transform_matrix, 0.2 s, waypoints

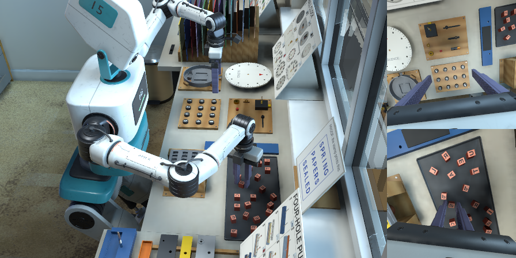R 501 -93 788, 0 0 -100, 91 -41 0, 28. L 380 320 946, 0 0 -100, 0 -100 0, 128. Base. Camera 518 -1254 1958, -12 77 -62, 99 12 -5
right matrix: 0.413 0.911 0.003 0.501 0.911 -0.413 0.000 -0.093 0.002 0.003 -1.000 0.788; gripper: 0.028
left matrix: 1.000 0.001 0.001 0.380 0.001 -1.000 -0.001 0.320 0.001 0.001 -1.000 0.946; gripper: 0.128
base: 0.000 0.000 0.000

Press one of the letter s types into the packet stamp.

right matrix: 0.413 0.911 0.002 0.501 0.911 -0.413 0.001 -0.093 0.002 0.002 -1.000 0.787; gripper: 0.000
